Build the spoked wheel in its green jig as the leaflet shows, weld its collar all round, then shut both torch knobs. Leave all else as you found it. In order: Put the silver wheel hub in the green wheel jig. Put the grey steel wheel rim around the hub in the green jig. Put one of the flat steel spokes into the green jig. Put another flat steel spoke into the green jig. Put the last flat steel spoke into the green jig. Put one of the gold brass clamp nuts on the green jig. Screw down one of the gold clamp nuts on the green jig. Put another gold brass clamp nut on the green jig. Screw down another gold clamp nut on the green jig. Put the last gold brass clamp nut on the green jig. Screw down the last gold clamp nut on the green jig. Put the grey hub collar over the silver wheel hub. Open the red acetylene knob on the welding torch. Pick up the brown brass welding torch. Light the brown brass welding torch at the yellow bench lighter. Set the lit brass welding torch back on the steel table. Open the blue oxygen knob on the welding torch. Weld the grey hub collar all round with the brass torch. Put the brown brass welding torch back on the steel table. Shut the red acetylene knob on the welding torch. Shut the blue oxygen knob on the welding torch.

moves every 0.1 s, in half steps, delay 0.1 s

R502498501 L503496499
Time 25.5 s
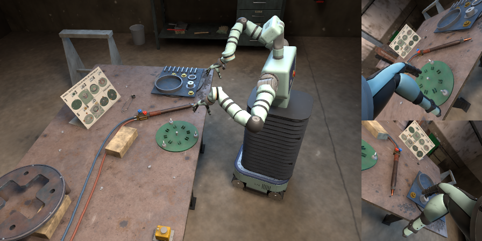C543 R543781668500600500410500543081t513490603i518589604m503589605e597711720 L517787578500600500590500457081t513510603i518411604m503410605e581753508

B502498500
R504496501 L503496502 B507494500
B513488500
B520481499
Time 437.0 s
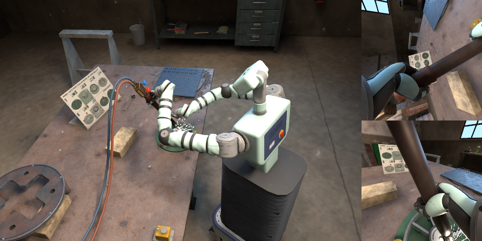C543 R455805578438576479468501595000t513538602i520541604m504535600e558761594 L436759572438576479532500405003t515468601i517448603m505456600e470751490

R504494501 L507488500
R504494501 L506488502
R504494501e495492497
R504494501
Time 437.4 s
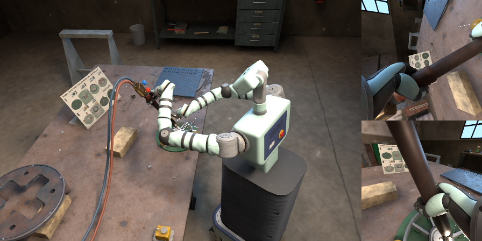C543 R454805578438576479468501595000t513538602i520541604m504535600e557760594 L436759572438576479532500405003t514468601i517448603m505456600e470751491

R504494501 L509488501
L508488503t498482492
hold
hold
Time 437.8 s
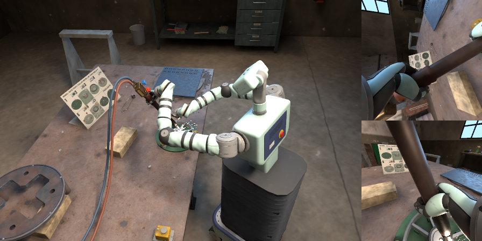C543 R454805579438576479468501595000t513538602i520541604m504535600e557760594 L435760573438576479532500405003t514468601i517448603m505456600e470751491

hold
hold
hold
R504494501
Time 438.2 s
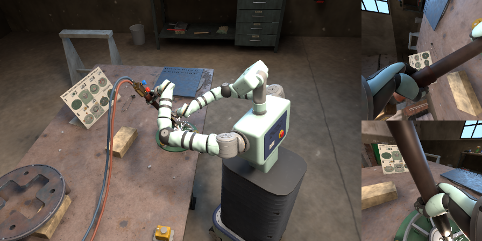C543 R454805579438576479468501595000t513538602i520541604m504535600e557760594 L435760573438576479532500405003t513468601i517448603m505456600e470751491

R503494502 L509486501
L508486503
R504494501 Lt498483493
L509488501
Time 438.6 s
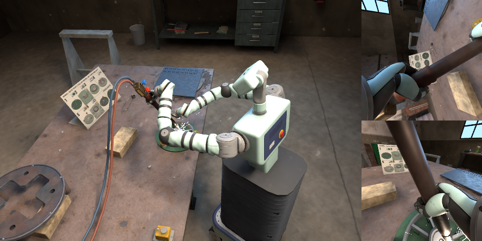C543 R454805579438576479468500595000t513538602i520541604m504535600e557760594 L435759573438576479532500405003t513468601i517448603m505456600e470751491

R504494501 L508488503
R504494501
R504494501
R504494501 L507488500t499480492i500518494m500503500
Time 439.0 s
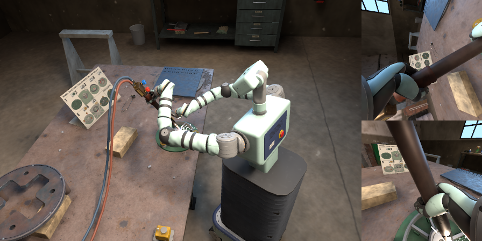C543 R454805580438576479468500595000t513538602i520541604m504535600e557760594 L435759574438576479532500405002t512468601i517449603m505457600e471750492

L506488502
R504494501
hold
L509490501t500479491i497519492
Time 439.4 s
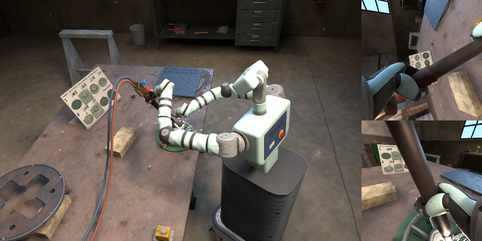C543 R454805580438576479468500595000t513538602i520540604m504535600e557760594 L435759574438576479533501405003t512469602i520448604m505458601e471750492

R503492499
L509488501
R503492499 L508488503
hold
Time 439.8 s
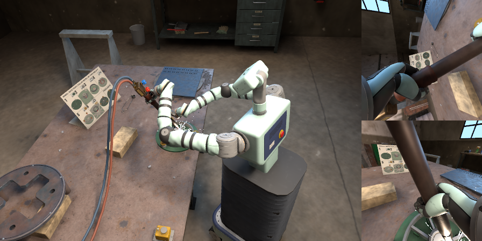C543 R453805580438576479468500595000t513538602i520540604m504535600e557760594 L434759574438576479533501406003t512469602i520449604m505458601e471750492

R504494501 L509490501
R503494502 Lt501478490
L509490501
R503492499 L507490500
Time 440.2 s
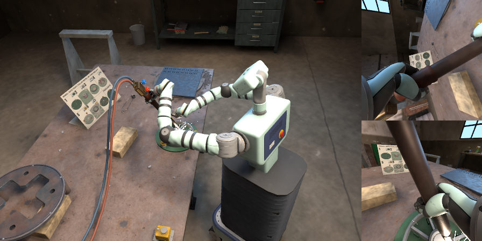C543 R453805581438576479468500595000t513538602i520540604m504535600e557760594 L434759575438576479533501406003t512469602i520449604m505458601e471750493

R503492499 L507490500
L507490500
R503492499 L509490501
L509490501
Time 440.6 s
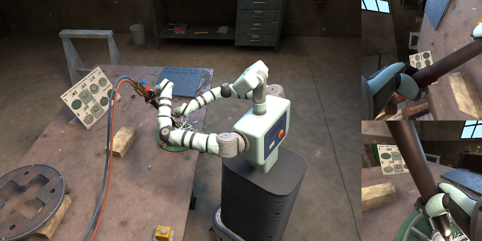C543 R453805581438576479468500595000t513538602i520540604m504535600e557760594 L434759575438576479533501406003t512468602i520449604m505458601e471750493

R504494501 L508490503
R504494501 Lt502479491i497519492
R503492499 L507490500
R503492499
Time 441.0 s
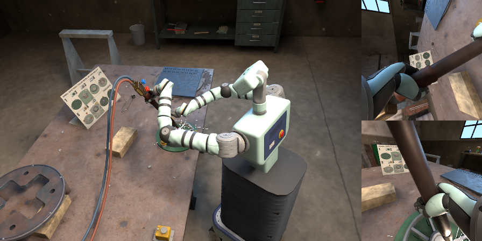C543 R453805581438576479468500595000t513538602i520540604m504535600e557760594 L434759575438576479533501405003t512469602i520449604m505458601e471750493

R503492499 L507490500
hold
R503492499
L507490500
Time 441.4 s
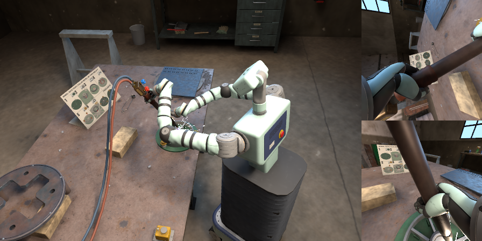C543 R452805581438575479468500595000t513538602i520540604m504535600e557760593 L433759575438576479533501405003t513469602i521449604m505458601e471750493

R503492499 Lt501478490i496520491
L507492500
R502494497
R502494497 L507490500i498518493
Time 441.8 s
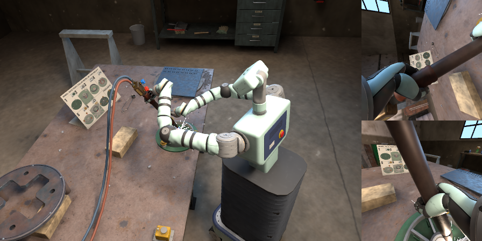C543 R452805582438575479468500595000t513538602i520540604m504535600e556760593 L433759576438576479532501405002t512468602i518449603m505458601e471750494

hold
R504494498 L506490502
R503494499 Li502516495
Lt505479490i502515495m500502498
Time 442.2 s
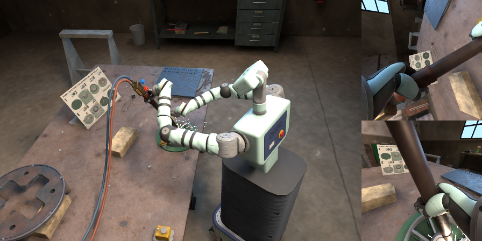C543 R451805582438576479468500595000t513538602i520540604m504535600e556760593 L432759576438576479532500405002t512468602i515449603m505458601e471750494

L509488501t503479491
R504492498 Li500518493m500502499
L506490502
R502492497
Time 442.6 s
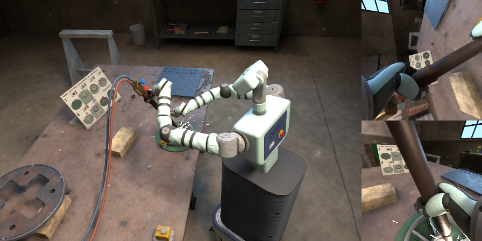C543 R451805582438575479468500595000t513538602i520540604m504535600e556760592 L432759576438576479532500405002t514468602i519449604m505458600e471749494

R501492498 Li497519492m500501500
L509492501
R503492499
L510492500
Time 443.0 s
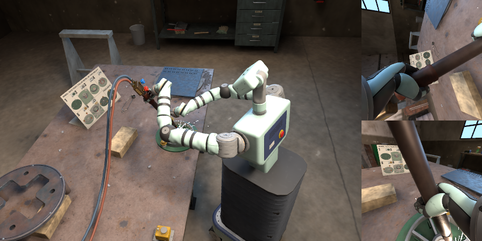C543 R450805582438575479468500595000t513538602i520540604m504535600e556760592 L431759576438576479533501406001t515468602i521450604m505459600e471749494

R503490499 L509492501
R503490499t497517492i495483491
L510492500
R503492499 L510492500
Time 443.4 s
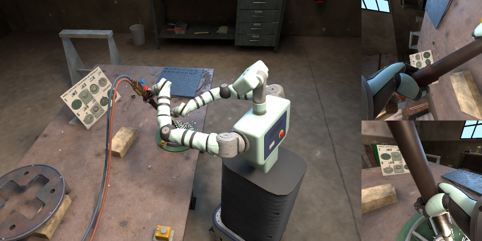C543 R450805582437575479468500595000t513538602i519540604m504535600e556760592 L431759576438576479533501406001t515468602i521450603m505459600e471749494

R501492498 L509492501
L509492501
R504490498 L509492501
R503490499
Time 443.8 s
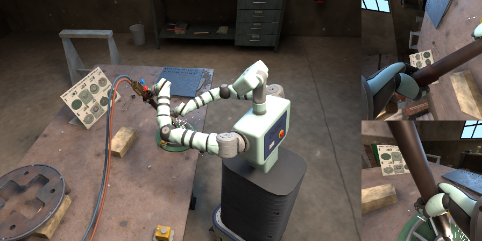C543 R449805582437575479468500595000t513538602i519541604m504535600e555760591 L430759576438576479533501406001t515468602i522450603m505459600e472749494

L510492500
R502492497 L508492498
hold
R504490498 L509492501
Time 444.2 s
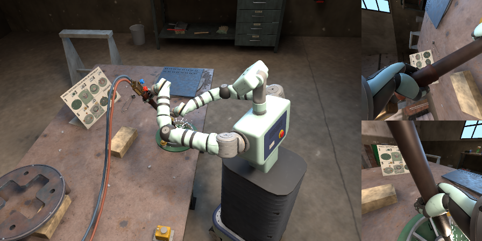C543 R449806582437575479468500595000t513538602i519541604m504535600e555760591 L430759576438576479533501406001t515468602i522450603m505459600e471749494

R503490499 L509492501
L509492501
R502492497 Lt499479490i495519492
L508492498
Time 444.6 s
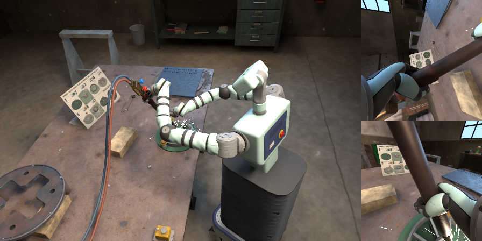C543 R449805583437575479468500595000t513538602i519541604m504535600e555760590 L429759576438576479533501406001t515468602i521450603m505459600e472749495

R504490498
R503490499
R503492499 L509490501
R504492498 L507490500
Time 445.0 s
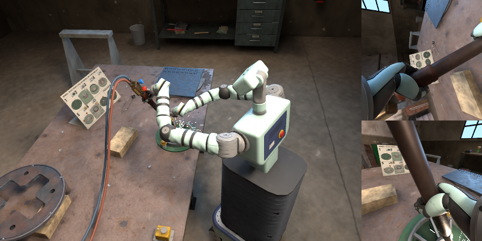C543 R448805583438575479468500595000t513538602i519541604m504535600e554760590 L429759576438576479533501406001t514468602i519450603m505459600e472749494

R504492498
R502492497
L507490500
R504492498
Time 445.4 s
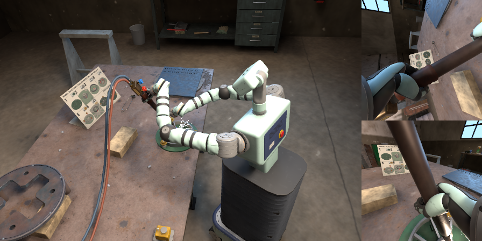C543 R447805582438575479468500595000t513538602i519541604m504535600e554760589 L429759576438576479533501405001t514468602i519450603m505459600e472749494

R504492498
L510490500
hold
hold
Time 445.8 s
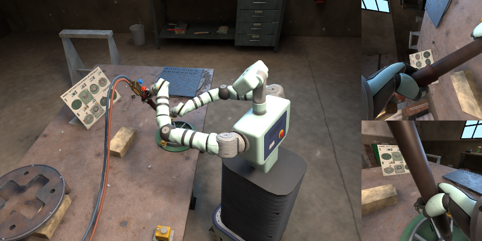C543 R447805582438575479468500595000t513538602i519541604m504535600e554760589 L428759576438576479533501405001t514468602i519450603m505459600e471749494

hold
hold
hold
R506490499 L509488501
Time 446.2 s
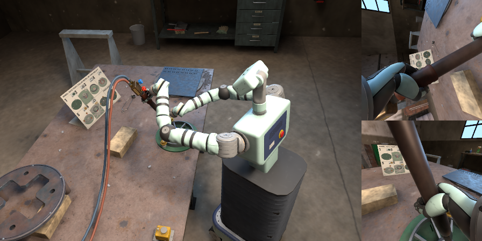C543 R447805582438575479468500595000t513538602i519541604m504535600e554760589 L428759576438576479533501405001t514468602i519450603m505459600e471749494

R506488499 L511486502
R504488498
L510490500
L508490498
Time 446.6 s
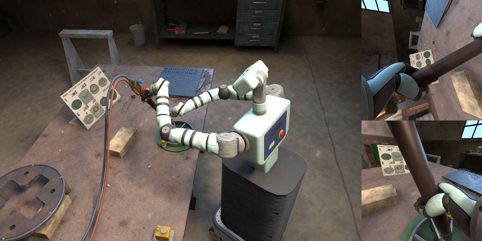C543 R447805582438575479468500595000t513538602i519541604m504535600e554760589 L428758576438576479533501405001t513468601i519450603m505459600e472748495

R502492497
L507490500
R504490498 L507492500
R504490498 L508492498
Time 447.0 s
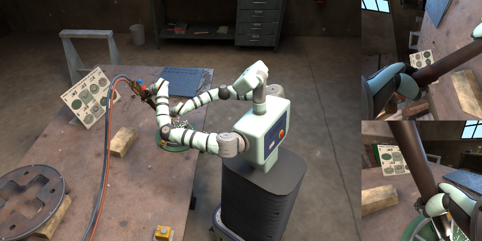C543 R447805582438575479468500595000t513538602i519541604m504535600e553760588 L428758576438576479533501405001t513468602i519450603m505459600e472748495

L508490498
R502492497 L508490498
hold
L508490498
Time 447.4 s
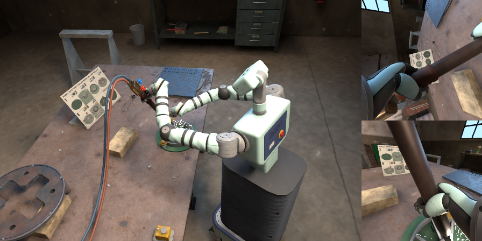C543 R446805582438575479468500595000t513538602i519541604m504535600e553760588 L427758576438576479533501405001t513468601i519450603m505459600e471748494

R504490498
L508490498t499480491i497518492m500499500
R502492497
L508492498
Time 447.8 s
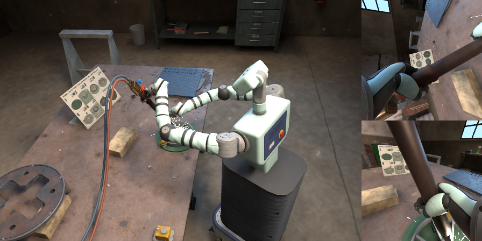C543 R446805582438575479468500595000t513538602i519540604m504535600e553760587 L427758576438576479533501406001t513468602i521450603m505459600e471748494

L508492498t504479491i495517494m500502499
R505490496 L508492498
R503490495 L508492498
hold
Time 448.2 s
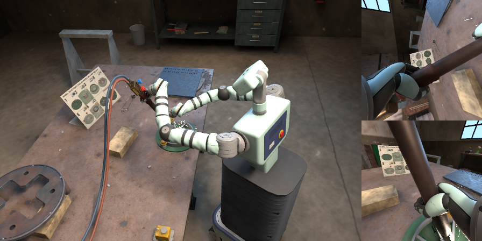C543 R445805582437575479469500595000t513538602i519540604m504535600e552760586 L426758576438576479533501406001t516468602i524450604m505460600e471748494

R502488497 L508494498
hold
R504488498
R504488498 L511494498t502478490i492518492
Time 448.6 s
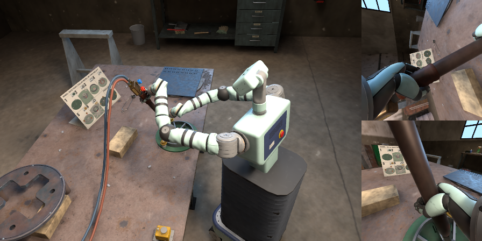C543 R445805581437575479468500595000t513538602i519540604m504535600e552760586 L426758575438576479533501406001t516468602i524450604m505460599e471748494

R502488497
L508494498
hold
R505488496 L508492498t500479490i495518492m500499500
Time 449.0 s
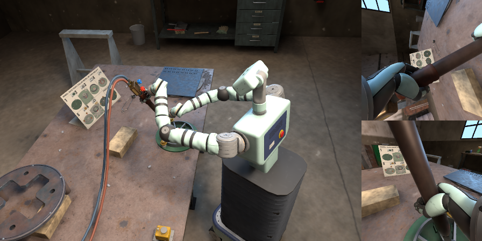C543 R445805581437575479468500595000t513538602i519541604m504535600e552760585 L425758575438576479533501405000t515468602i522450603m505460599e471748494

R503490495
hold
L509490497t504480491i502513496m500501500
R506490495 L508490498
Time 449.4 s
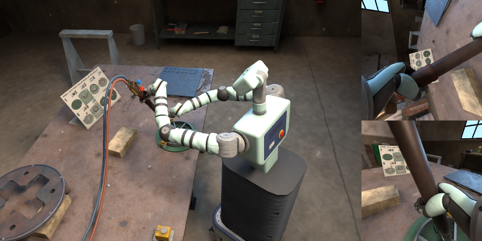C543 R444805581438575479468500595000t513538602i519541604m504535600e551760585 L425758575438576479532500405000t513467601i515452602m505460599e471748493

R504490493
R503490495 L510492500t500481492i498516494
Li497517493m500499500
R503490495 L509494497
